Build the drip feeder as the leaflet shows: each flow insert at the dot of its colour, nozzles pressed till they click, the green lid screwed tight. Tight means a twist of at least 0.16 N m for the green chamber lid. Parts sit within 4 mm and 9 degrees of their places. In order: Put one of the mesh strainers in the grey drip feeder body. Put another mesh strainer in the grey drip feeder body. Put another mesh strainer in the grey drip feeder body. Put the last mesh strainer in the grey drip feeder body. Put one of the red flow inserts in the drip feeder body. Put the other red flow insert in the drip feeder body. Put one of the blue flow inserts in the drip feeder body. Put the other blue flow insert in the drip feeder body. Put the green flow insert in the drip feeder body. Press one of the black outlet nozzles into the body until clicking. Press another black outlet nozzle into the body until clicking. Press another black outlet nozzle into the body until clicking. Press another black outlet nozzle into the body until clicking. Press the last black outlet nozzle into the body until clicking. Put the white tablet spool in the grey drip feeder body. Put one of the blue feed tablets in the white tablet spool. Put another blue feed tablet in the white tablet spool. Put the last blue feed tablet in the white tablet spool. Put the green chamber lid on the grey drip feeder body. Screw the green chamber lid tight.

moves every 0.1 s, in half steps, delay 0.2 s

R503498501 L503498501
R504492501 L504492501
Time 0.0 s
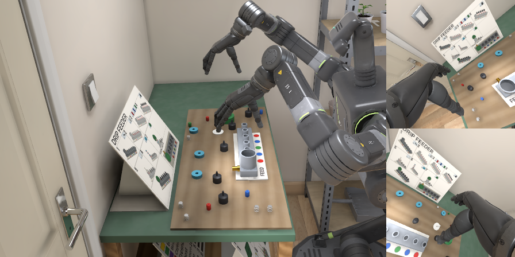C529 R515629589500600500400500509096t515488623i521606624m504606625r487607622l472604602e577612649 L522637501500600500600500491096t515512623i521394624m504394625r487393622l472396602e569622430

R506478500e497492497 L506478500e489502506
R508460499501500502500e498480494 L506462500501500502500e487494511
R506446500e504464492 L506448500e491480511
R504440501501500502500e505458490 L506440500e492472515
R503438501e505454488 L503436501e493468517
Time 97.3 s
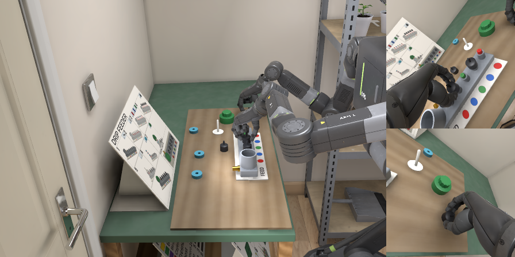C529 R545701645500600500405500531023t515526624i524562626m506565625r490540563l479539557e630689611 L534686565500600500589500454023t515473624i524436625m506434625r490457556l478458551e557636473

Rr500500497l500500498 L501530497t504463484m499518492r499500499
Rl500500498 L501538497
Rr500501497l500501498 L501536496i498518493
L500532494t505462483i498517494
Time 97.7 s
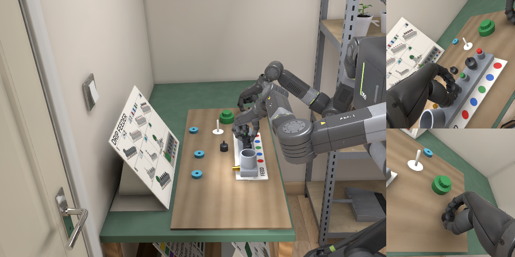C529 R545701645500600500405500531023t515525624i524562626m506565626r491540560l479539555e630689611 L534687565500600501589501453022t515473624i523437625m507435624r490457556l478458551e558637473

hold
Rr499501498l500501499 L501518496
L501504496
L501498496
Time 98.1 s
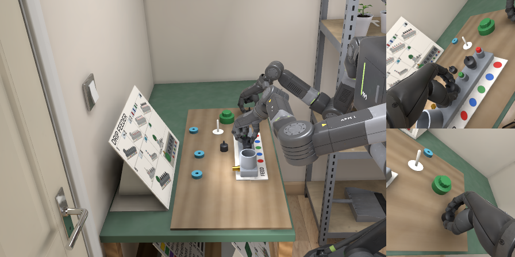C529 R545701645500600500405500531023t515525624i524562626m506565626r491541558l479540552e630689611 L534689565499600501588501453022t515473624i523438624m506436624r489457556l478458551e558638473

Rt503519495r500502499l500501499 L501498496
hold
hold
L501498496500498500500t503470489i498513496m499514495
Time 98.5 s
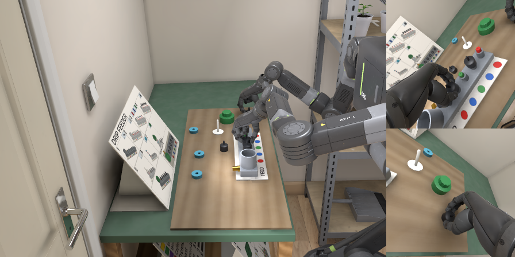C529 R545701645500600500405500531023t515525624i524562626m506564625r490542556l478541551e630689611 L534688565500600500588500453022t515473624i523437625m506435624r489457556l478458551e558638473

R499494496 Lt501490498i499505499m500505499
R498480494500498500500 Lt500501500i500499500m501500500
R498464488500496500500 Lt500501500m500499500
R495450466501486502500 L501498497t500501500i500498500m500498500
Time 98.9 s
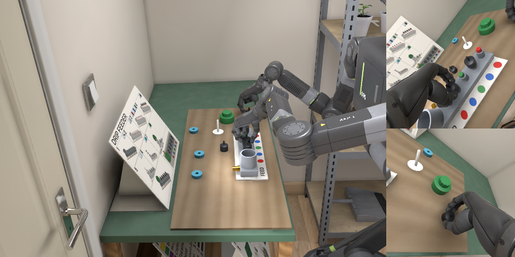C529 R545701645500600500405500531023t516525624i524562626m506564625r490543556l478542551e630689611 L534688565500600501589500454023t515473624i523436625m506435625r489457556l478458551e558638473

R489444440500476500500 L501492497500498500500t500502500i500498500m500498500
R484446417500468500500 L501474497500500500500t500506500i500495500m500495500r500501501l500501501
R482452405500464500500 L498452501500502500500t500510500i500487500m500489500r500501502l501502503e492470507
R482458399500462500500 L482432510500508500500t500512500i500485500m500486500r500502506l501502505e489454512
